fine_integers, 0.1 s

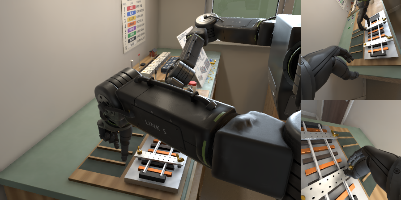R 456 -2 64, -8 12 -99, 84 55 0, 22, tips 12 22 104, 18 54 105, 3 58 105, -11 57 102, -24 57 92. L 453 301 173, 0 0 -100, -58 82 0, 36, tips 12 -15 105, 20 -63 105, 6 -64 105, -9 -34 55, -18 -33 50. Base. Camera 248 750 514, 27 -87 -41, -96 -30 0
45560,-202,6405,-14315,-26497,-997,2157,1217,2210,10421,1775,5426,10509,330,5828,10537,-1090,5729,10236,-2351,5740,9193,45265,30132,17334,9493,-29940,-53,3632,1217,-1487,10473,2016,-6343,10484,567,-6413,10484,-866,-3398,5541,-1846,-3257,4971,0,0,0

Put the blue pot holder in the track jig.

45579,-209,6404,-14315,-26498,-998,2103,1226,2151,10421,1757,5494,10533,328,5640,10530,-1098,5638,10217,-2351,5745,9194,45271,30122,17331,9492,-29937,-57,3638,1147,-1572,10402,2010,-6389,10481,569,-6419,10482,-868,-3407,5544,-1825,-3258,4974,-4,7,0
